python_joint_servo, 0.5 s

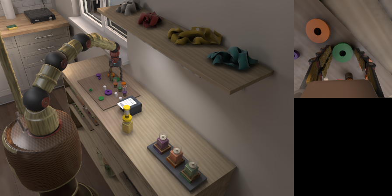R joints -29 56 18 48 0 57 -16, 724 382 34, 0 0 -100, 70 -71 0, 66. Torso joints 272. Base. Camera -130 -1107 1112, 50 63 -60, 79 -61 2
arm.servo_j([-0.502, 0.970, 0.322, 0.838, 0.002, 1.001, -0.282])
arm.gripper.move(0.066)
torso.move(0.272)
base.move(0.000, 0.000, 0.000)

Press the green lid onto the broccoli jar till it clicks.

arm.servo_j([-0.502, 0.971, 0.322, 0.837, 0.003, 1.002, -0.282])
arm.gripper.move(0.040)
